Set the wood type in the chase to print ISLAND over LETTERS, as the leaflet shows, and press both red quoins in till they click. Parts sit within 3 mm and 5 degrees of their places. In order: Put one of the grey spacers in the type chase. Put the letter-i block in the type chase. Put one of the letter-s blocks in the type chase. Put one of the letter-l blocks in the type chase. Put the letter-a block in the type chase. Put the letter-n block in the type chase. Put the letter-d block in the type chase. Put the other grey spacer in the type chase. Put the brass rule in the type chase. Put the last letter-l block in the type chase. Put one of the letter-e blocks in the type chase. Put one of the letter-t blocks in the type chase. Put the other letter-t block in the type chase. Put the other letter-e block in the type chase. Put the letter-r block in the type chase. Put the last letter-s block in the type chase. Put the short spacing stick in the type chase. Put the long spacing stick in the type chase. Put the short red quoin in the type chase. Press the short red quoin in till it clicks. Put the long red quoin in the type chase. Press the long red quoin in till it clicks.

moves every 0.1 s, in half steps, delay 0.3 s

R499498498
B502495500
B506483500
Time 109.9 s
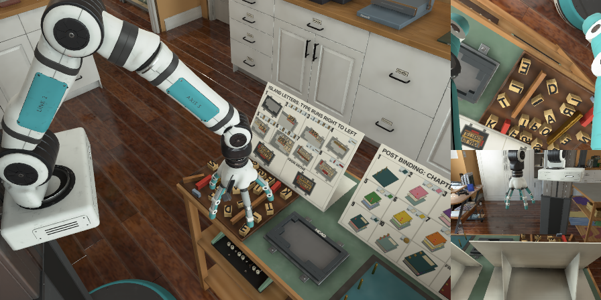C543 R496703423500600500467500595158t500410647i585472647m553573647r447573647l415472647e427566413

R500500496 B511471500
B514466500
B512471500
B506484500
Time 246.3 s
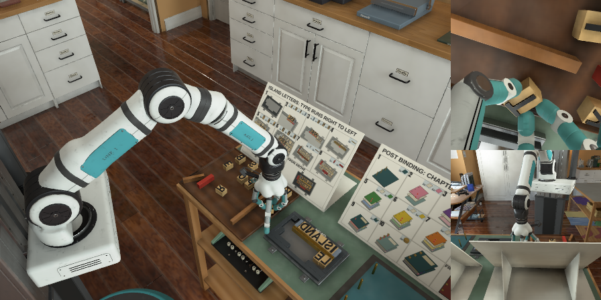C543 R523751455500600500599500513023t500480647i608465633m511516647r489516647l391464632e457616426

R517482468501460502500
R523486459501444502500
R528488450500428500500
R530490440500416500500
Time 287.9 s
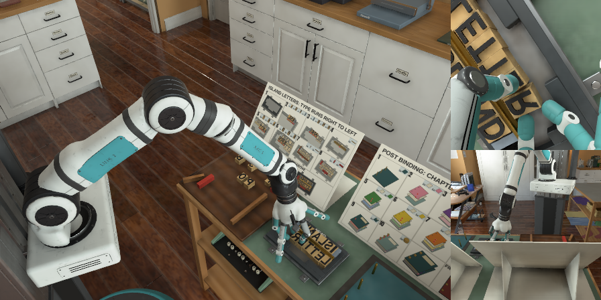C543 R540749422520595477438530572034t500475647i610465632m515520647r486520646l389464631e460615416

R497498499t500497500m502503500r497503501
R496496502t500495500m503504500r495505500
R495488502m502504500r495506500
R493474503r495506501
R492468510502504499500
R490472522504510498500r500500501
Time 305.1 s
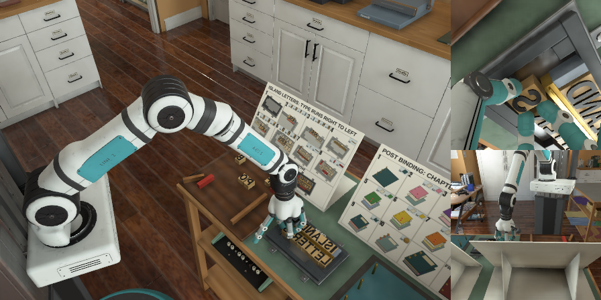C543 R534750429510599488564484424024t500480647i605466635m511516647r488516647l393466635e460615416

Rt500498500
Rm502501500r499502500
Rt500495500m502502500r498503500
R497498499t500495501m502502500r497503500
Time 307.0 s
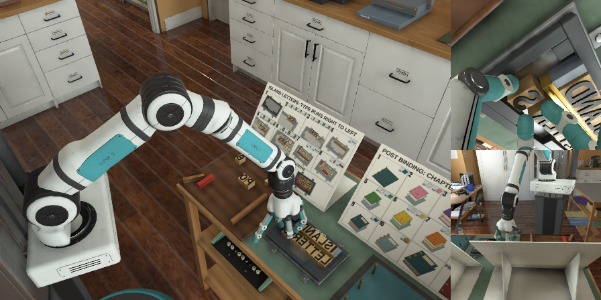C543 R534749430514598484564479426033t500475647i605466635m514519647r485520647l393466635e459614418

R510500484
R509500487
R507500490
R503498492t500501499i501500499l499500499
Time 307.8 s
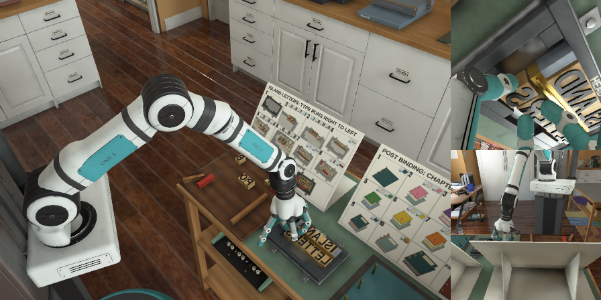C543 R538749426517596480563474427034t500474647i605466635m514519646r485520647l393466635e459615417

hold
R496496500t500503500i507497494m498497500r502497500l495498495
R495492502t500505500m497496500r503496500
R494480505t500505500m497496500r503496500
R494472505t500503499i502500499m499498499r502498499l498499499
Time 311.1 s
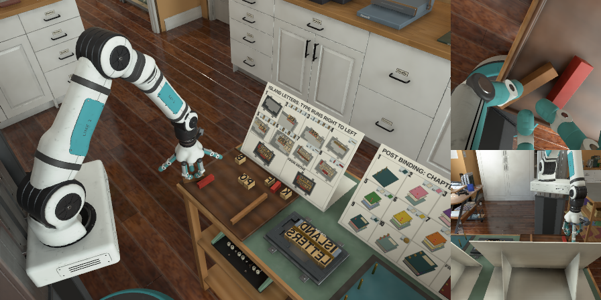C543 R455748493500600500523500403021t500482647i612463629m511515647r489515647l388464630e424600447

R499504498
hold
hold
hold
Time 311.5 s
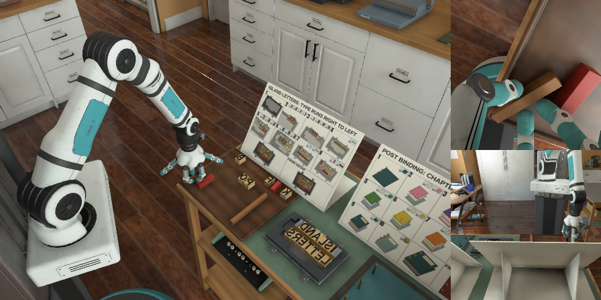C543 R455753493500600500522500403021t500482647i612463630m511515647r489515647l388464630e425603449

R498498496t500504500m498498500r502497500
Rt500506500m497496500r503496500
Rt500506500r503496500
Rt500506500m497496500r504496500
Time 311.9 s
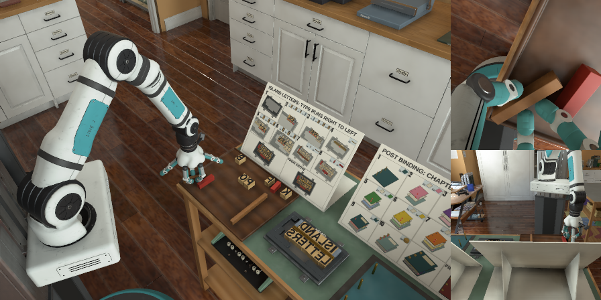C543 R455754493500600500522500403020t500482647i612463629m511514646r489515647l388464630e426603450

Rt500502499m499499499r501499499
Rt500504497i498501502m498498498r502497498l501500500
R499494498i495502504r501497498l502500502
R499486498i494502505m499498499l502500502
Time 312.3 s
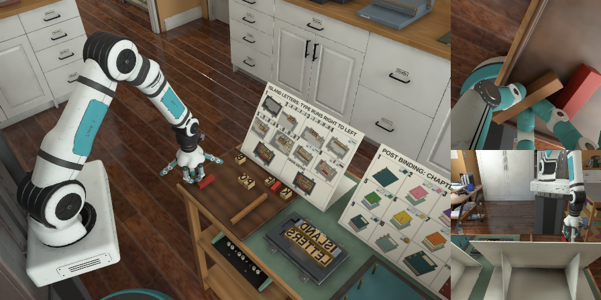C543 R455754493500600500522500403012t500486648i612463630m508512647r492512648l388464630e426603449

R499474498t500503498i495502504m500497499l501500501
R499460498i496501503
R506458493500498500500
R515468484
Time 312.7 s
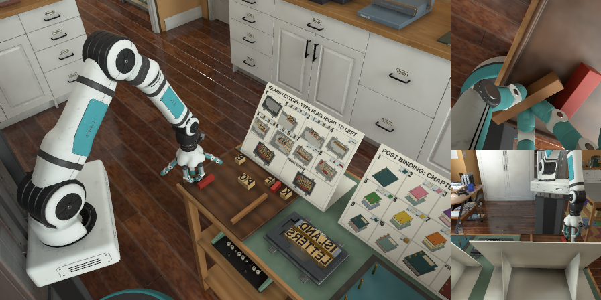C543 R455752493500600500522500403012t500487647i608465633m508512647r492512647l391464633e425603449

R534480474499494498500
R553486461497490499500
R574488445497486499500
R595488433497484497500
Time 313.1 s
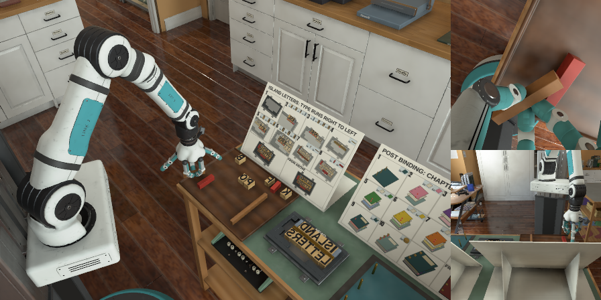C543 R457745492500600500523500403012t500486647i605466636m508511647r492511647l392465633e424598445

R604488425497482497500
R606490424497482497500
R608492423497482497500
R608494423496482495500
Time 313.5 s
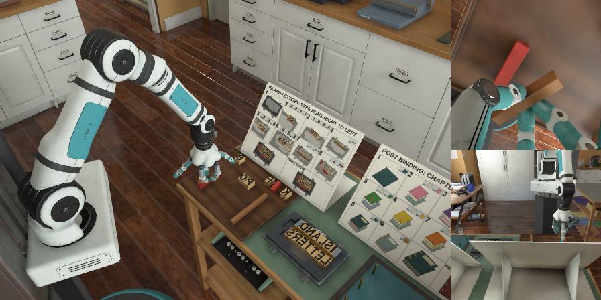C543 R473742481501600498533498406012t500486647i604466636m508511647r492511647l392465633e430597438

R608496423496482495500i499500501r500497499
R606498424495480498500
R606498424495480498500
R608500423496482495500
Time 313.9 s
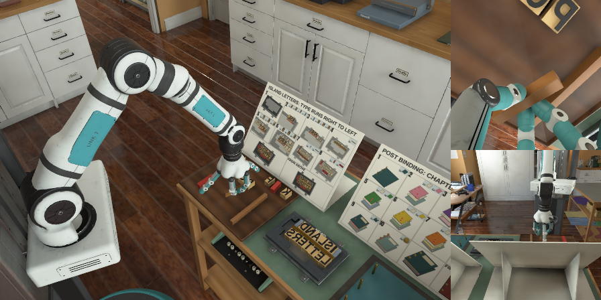C543 R497741464503600497545495411012t500486647i604466636m508511647r492511647l392465633e441600430

R597502428497484497500
R580506440497486497500
R561508455497490497500
R541510470497492499500
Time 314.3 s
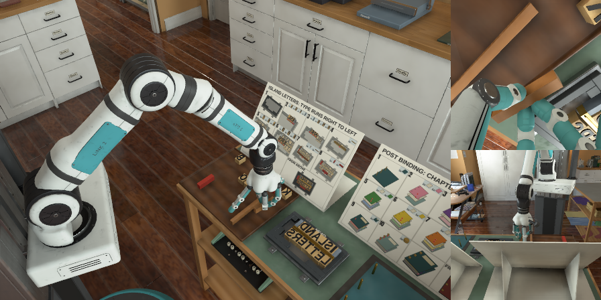C543 R521741447505600494558492419012t500486647i604466637m508511647r492511647l392465633e451606422

R523508483499496498500
hold
hold
R497498499
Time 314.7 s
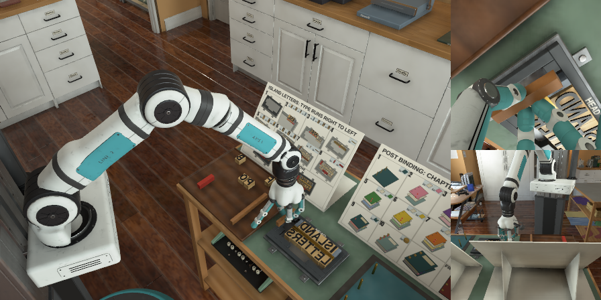C543 R535743437506600492565490424012t500486647i604466637m508511647r492511647l392465633e458613418

hold
R499504498499500498500
R499514498497500497500
R498518496
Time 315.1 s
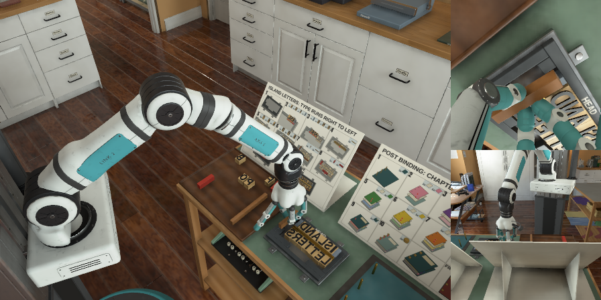C543 R536744436507599492565490425012t500486647i604466637m508511647r492511647l392465633e459614418

R500516496497500497500
R505508491497500497500
R508502488497500497500
R508500488491500495500
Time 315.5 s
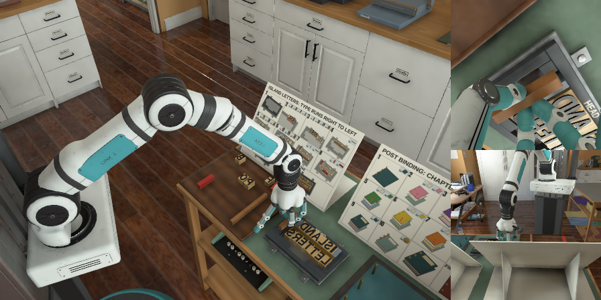C543 R536746436508599491565488425012t500486647i604466637m508511647r492511647l392465633e460616418

R501502497482500490500
R496502506477498488500
R496502506480498489500
R500502504486500493500
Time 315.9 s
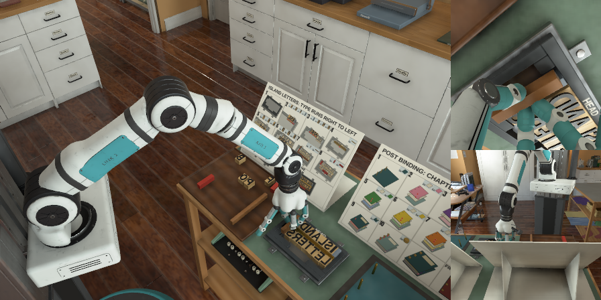C543 R538748434511599486564483425012t500486647i604466637m508511647r492511647l392465633e460617419

R502502504491500495500
R501500502498500495500
R497500499504500494500
R497498497504500494500
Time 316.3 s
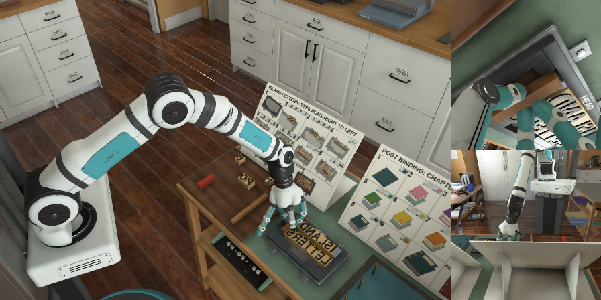C543 R538749435517595473563468429012t500486647i604466637m508511647r492511647l392465633e459618424

R497498497503500497500
hold
hold
R500498496499500498500t500502499m500498499r500498499
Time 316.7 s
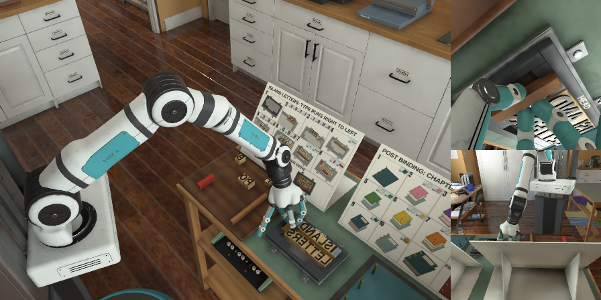C543 R538749435521594473562465429012t500486647i604466637m508511647r492511647l392465633e459618425

R502498495498500496500t500501500m500499500r500499500
R504498494498500495500t500499500m500501500r500501500
R505498491r499501500
R503500492497500497500t500500499m501501500r499502500
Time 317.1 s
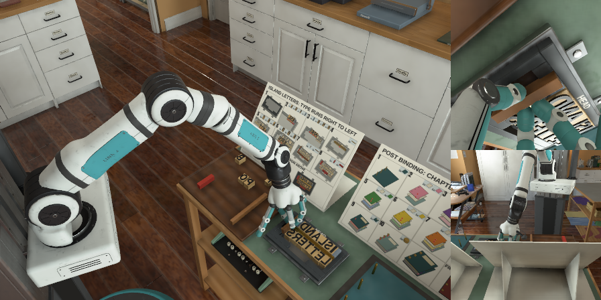C543 R538749435522594473561465429012t500486647i604466637m508511647r492511647l392465633e458617424

R501500493t500499499m501501500r499501500
R498494496503500501500t500498499m503503500r498503500
R496490500510500507500t500497500m502503500r498503500
R492486506518500516500
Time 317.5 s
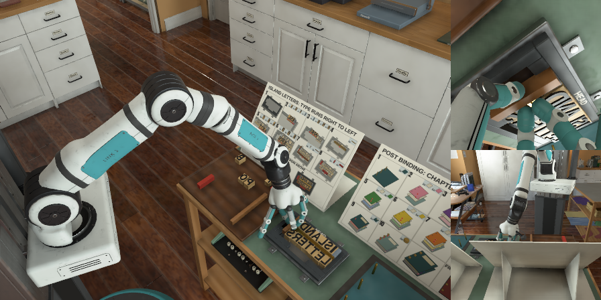C543 R539749434525593471560462430014t500484647i604466637m508512647r491512647l392465633e459618425

R489486509526500523500t500499500i504499497l498500498
R491492509529500524500i506498495l497499497
R494500505528500523500i507498494l496499496
R496508502522500519500i505498495l496499496
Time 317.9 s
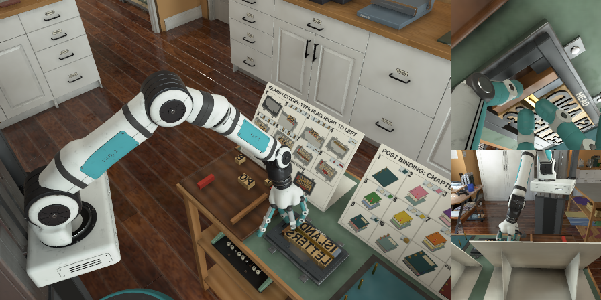C543 R538748435519596477562470428021t500481647i604466637m510515646r489515647l392465633e458616423

R498512501517500512500i504499497
R497508499510500507500l498499498
hold
hold
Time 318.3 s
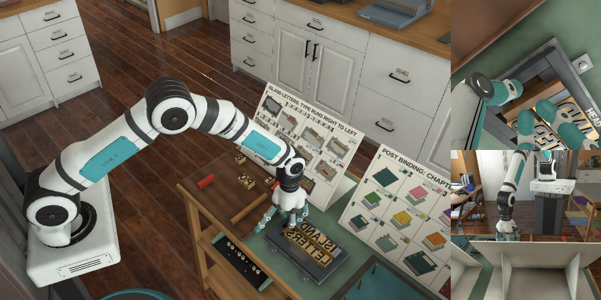C543 R536748437503600496565495424021t500481647i610464631m511515647r489515647l392465633e461618417

R499502498m501500500l496499497
hold
Rr499501500
R497500499l497499497
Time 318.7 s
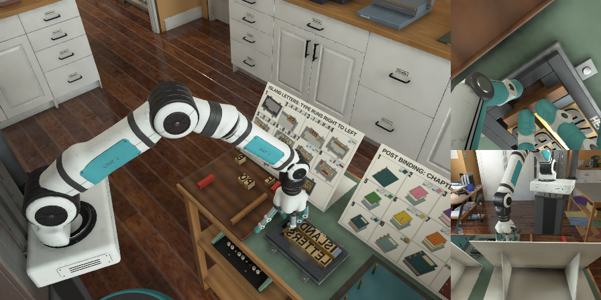C543 R536749438500600500565500424021t500481647i613463629m511515646r490515646l393465634e462619416

R497490499
R496478500m501501501r499501501
R482470508
R463470521
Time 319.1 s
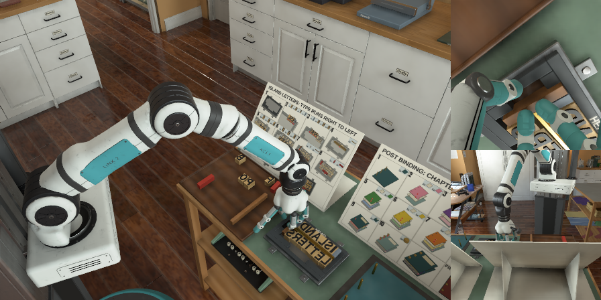C543 R536749438500600500565500424021t500481647i613463629m511515646r489515646l389464631e462619416

R438476539500498500500m499500500r501499500
R417484555500496500500
R407494562500496500500
R409504561
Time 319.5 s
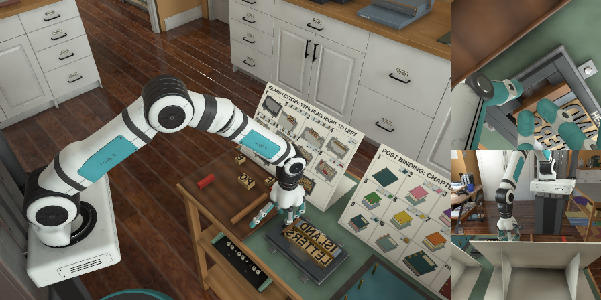C543 R532744440500600500565500424023t500481647i613463629m512516647r488516647l387463629e459614417

R428514545501498502500
R453520528501498502500
R479514512
hold
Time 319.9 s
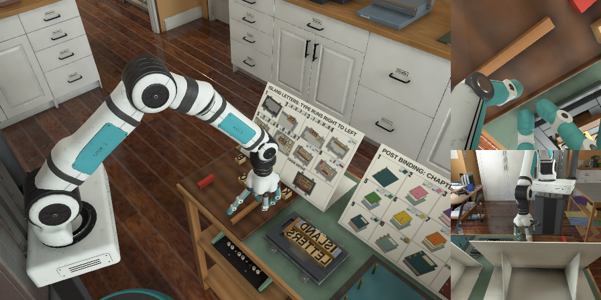C543 R514743453501600500567499426022t500481647i613463629m511516647r489515647l387463629e450606424

R499498498
hold
R497500497
R491510491
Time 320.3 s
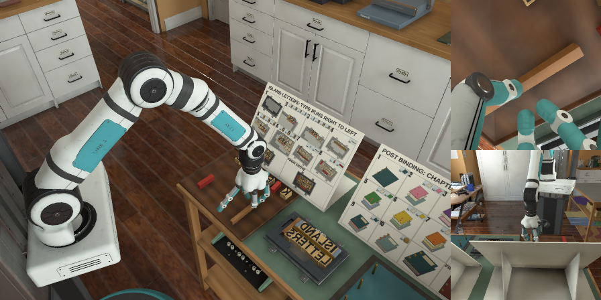C543 R508746457500600500568500426022t500481647i613463629m511515647r489515647l387463629e449606426

R484522485
R488528488
R496528495
R499520498
R499512498
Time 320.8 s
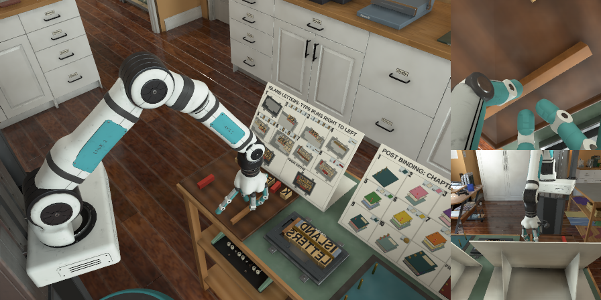C543 R507748456500600500568500426022t500481647i613463629m511515647r489515647l387463629e449606426

hold
hold
hold
Rt500503500m498497500r502497500
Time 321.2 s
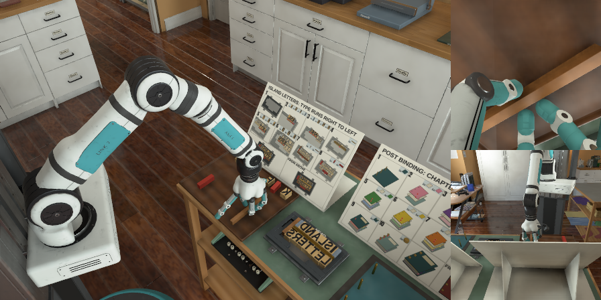C543 R506753456500600500568500426022t500481647i613463629m511515647r489515647l387463629e451609427

Rt500505500m497495500r503495500
Rt500505500r503495500
Rt500505500m497495499r504495499
Rt500501500m497495499r501498499
Rt500502499m499498499r502498499
